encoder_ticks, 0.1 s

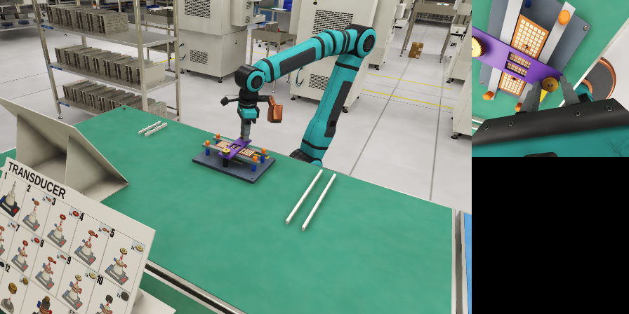R joints 48 -22 127 0 74 -159, 304 -268 886, 1 -1 -100, -93 -36 0, 38. Camera 1453 -149 1460, -86 -11 -50, -16 99 6
2592,1796,3495,2049,2895,240,38

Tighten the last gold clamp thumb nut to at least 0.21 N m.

2589,1795,3495,2044,2896,157,38
